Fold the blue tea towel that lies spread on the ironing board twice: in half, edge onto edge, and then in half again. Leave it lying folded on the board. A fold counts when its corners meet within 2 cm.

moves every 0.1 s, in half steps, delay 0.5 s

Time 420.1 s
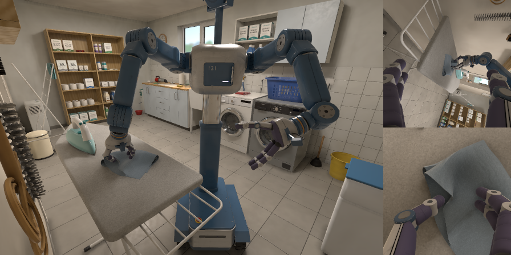C520 R423586412470589535576500564050t500487645i512554647m488554647e451473450 L543555378409541496459409499126t500576646i512426647m488426647e595474444

R511488495
R502494504498504499500
R497496508
hold
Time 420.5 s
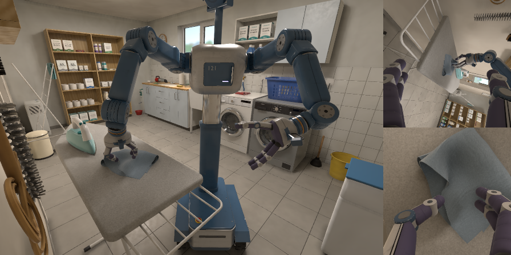C520 R428583407482592533584497554050t500487645i512554647m488554647e451471450 L543555378409541496459409499126t500576646i512426647m488426647e595474444

Rt500486500i500507500m500507500
Rt500483502i500510499m500509499
Rt500478504i500514498m500513498
Rt500478502i500513498m500512498
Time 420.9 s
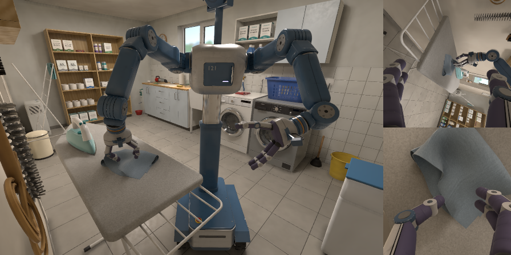C520 R430581405486594532587496549050t500487645i512554647m488554647e451471451 L543555378409541496459409499126t500576646i512426647m488426647e595474444

Rt500478500i500510498m500510498
Rt500480499i500509498m500508498
Rt500486500i500508498m500507499
Rt500491500i500507498m500506499
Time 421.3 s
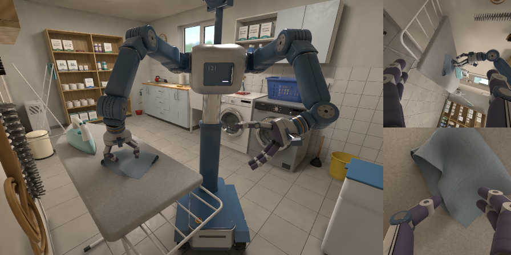C520 R430581405486594532587496549069t500475646i512561647m488560647e451471451 L543555378409541496459409499126t500576646i512426647m488426647e595474444

Rt500493500i500507498m500506499
Rt500493500i500506498m500506498
Rt500491499i500506498m500506498
Rt500490499i500506498m500506498
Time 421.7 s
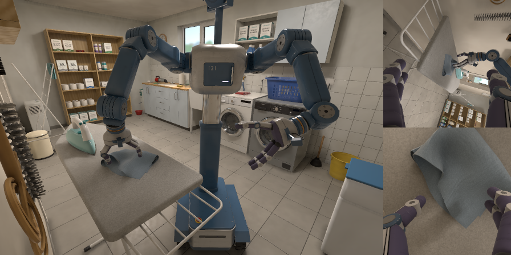C520 R430581405486594532587496549106t500450648i512574644m488572644e451471451 L543555378409541496459409499126t500576646i512426647m488426647e595474444

Rt500489498i500506498m500506498
R501496506499506502500t500489498i500505498m500506498
R509496497497518501500t500489497m500505498
R520498489494530501500t500491497i500501499
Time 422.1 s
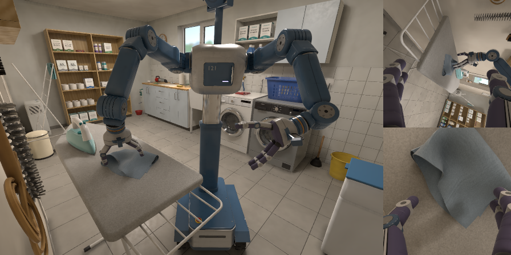C520 R430581405486594532587496549124t500440648i512582642m488580643e451471451 L543555378409541496459409499126t500576646i512426647m488426647e595474444

R525500485494538501500
R526500486496538502500
R527500489497538501500
R527502492497538501500
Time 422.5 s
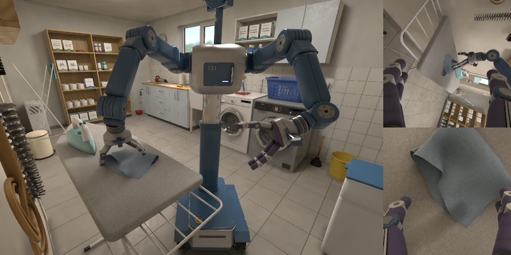C520 R430581405487594532588496547126t500427646i512589639m488588640e451471450 L543555378409541496459409499126t500576646i512426647m488426647e595474444

R527502492496538502500
R528502495496538502500
R528504498497538501500
R528504498497536501500
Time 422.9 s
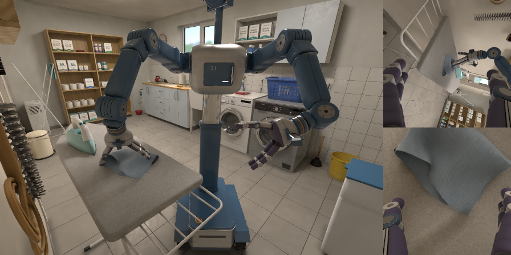C520 R436581400494595532597498523126t500420643i512589639m488590639e453474449 L543555378409541496459409499126t500576646i512426647m488426647e595474444

R528506498497538501500
R530506499497538501500
R529506500497536501500
R529506500499536502500
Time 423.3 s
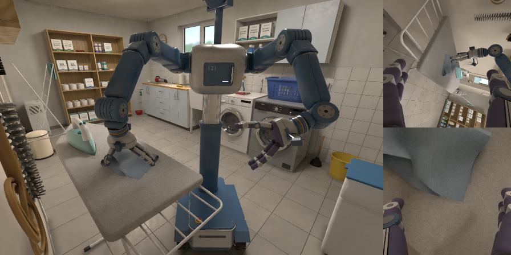C520 R442582396502596529600499496126t500420643i512589639m488590639e455476448 L543555378409541496459409499126t500576646i512426647m488426647e595474444

R529506500500538500500
R530506501498538499500
R530506501497538501500
R530508501499536502500
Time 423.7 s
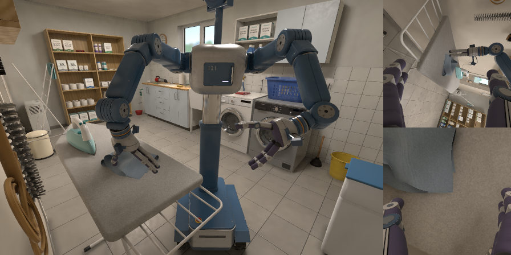C520 R447583391508597524595499470126t500420643i512589639m488590639e457477447 L543555378409541496459409499126t500576646i512426647m488426647e595474444

R532512503500536500500
R531520504500532500500
R527534511500522500500
R520542516503510499500
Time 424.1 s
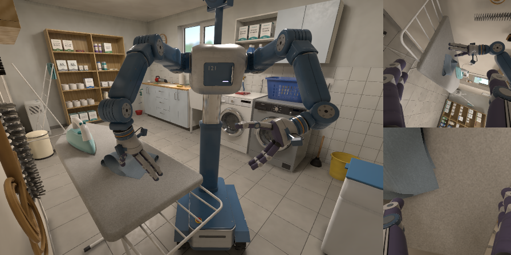C520 R453583386513598517584498446126t500420643i512589639m488590639e459478446 L543555378409541496459409499126t500576646i512426647m488426647e595474444

R516542523
R511534527
hold
R506512531
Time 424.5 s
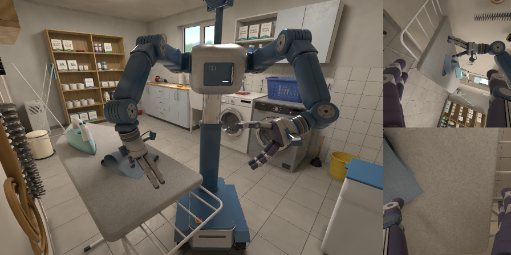C520 R459585382516598511569497428126t500420643i512589639m488590639e461480445 L543555378409541496459409499126t500576646i512426647m488426647e595474444

R505508532
hold
hold
hold
